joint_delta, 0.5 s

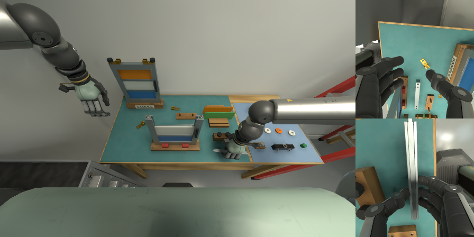R joints 98 58 -122 135 -68 -15 -14, 341 -259 42, 1 1 -100, -100 5 -1, 10, tips 0 -16 144, 23 13 146, 0 12 146, -23 11 146. L joints 140 52 -136 117 -74 24 -35, 465 325 245, -1 -1 -100, 100 -1 0, 40, tips 0 29 145, 23 -28 147, 0 -28 146, -23 -27 146. Torso joints 715. Base. Head 0 55. Camera 127 0 647, 57 0 -82, 0 -100 0

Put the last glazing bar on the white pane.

R740472554562424766596490t500524489i500488496m500486494r500486494 L501500500500500500499501t500500500i500500500m500500500r500501500 B500500500
